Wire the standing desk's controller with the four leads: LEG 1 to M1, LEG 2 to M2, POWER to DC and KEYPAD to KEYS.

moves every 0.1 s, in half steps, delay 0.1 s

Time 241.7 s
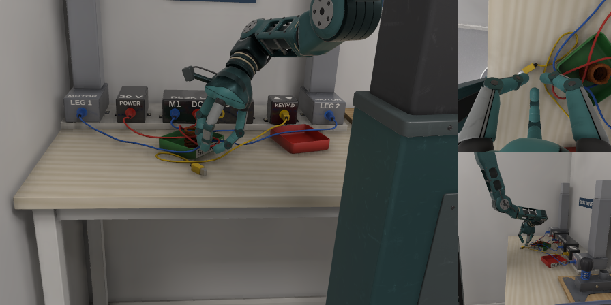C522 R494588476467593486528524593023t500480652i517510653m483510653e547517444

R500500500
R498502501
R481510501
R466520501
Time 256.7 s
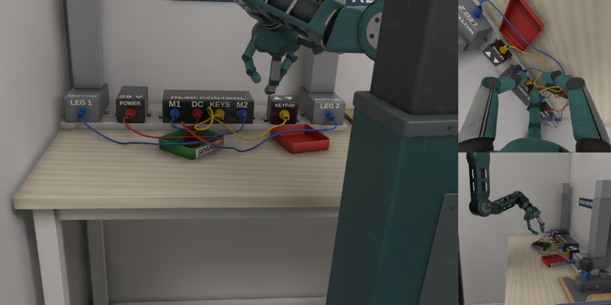C522 R524559498496590543418521448031t500476653i520511653m480512652e561521420

done
